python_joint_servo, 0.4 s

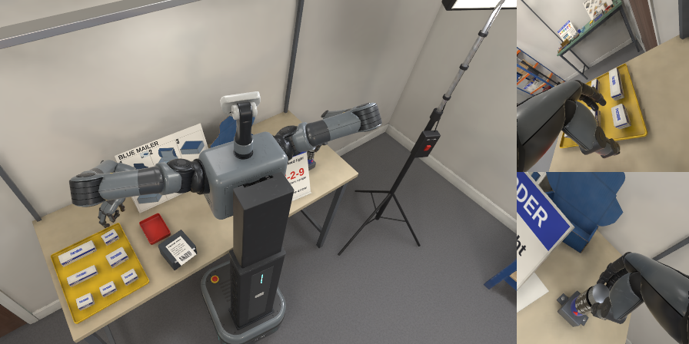R joints 60 139 -106 127 152 -20 -72, 279 -501 1011, 1 0 -100, 95 33 1, 30, tips 16 20 123, 25 67 125, 6 65 125, -14 42 56. L joints 74 113 -110 121 -114 82 -32, 280 489 996, 0 0 -100, 48 -88 -1, 71, tips 17 -3 124, 27 -90 125, 6 -90 125, -13 -40 67. Torso joints 785. Base. Camera -695 363 2290, 56 -32 -76, -44 -89 5
right.servo_j([1.039, 2.419, -1.849, 2.212, 2.644, -0.347, -1.262])
right.gripper.move(0.030)
right.move_thumb(0.016, 0.020, 0.123)
right.move_index(0.025, 0.067, 0.125)
right.move_middle(0.006, 0.065, 0.125)
right.move_ring(-0.014, 0.042, 0.056)
left.servo_j([1.298, 1.974, -1.921, 2.117, -1.990, 1.434, -0.559])
left.gripper.move(0.071)
left.move_thumb(0.017, -0.003, 0.124)
left.move_index(0.027, -0.090, 0.125)
left.move_middle(0.006, -0.090, 0.125)
left.move_ring(-0.013, -0.040, 0.067)
torso.move(0.785)
base.move(0.000, 0.000, 0.000)

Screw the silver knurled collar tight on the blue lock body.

right.servo_j([1.032, 2.424, -1.844, 2.220, 2.638, -0.344, -1.261])
right.gripper.move(0.033)
right.move_thumb(0.016, 0.018, 0.124)
right.move_index(0.025, 0.068, 0.125)
right.move_middle(0.006, 0.067, 0.125)
right.move_ring(-0.013, 0.043, 0.056)
left.servo_j([1.297, 1.975, -1.921, 2.117, -1.991, 1.432, -0.560])
left.move_thumb(0.016, -0.003, 0.124)
left.move_index(0.028, -0.090, 0.125)
